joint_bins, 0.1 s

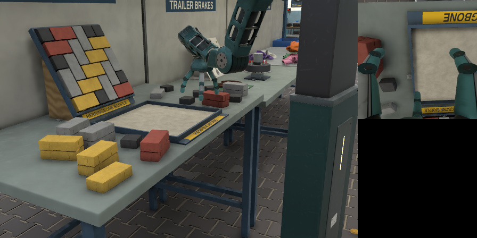R joints 15 18 94 -39 -108 -100, 451 -158 90, 5 4 -100, 31 95 5, 148, tips 0 -84 153, 73 42 153, -73 42 153. Torso joints 787. Base. Camera -447 953 414, 65 -70 -29, -74 -67 -2

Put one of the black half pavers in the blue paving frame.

130 126 132 126 128 123 255 128 128 128 128 128 128 128 128 128 128 128 128 128
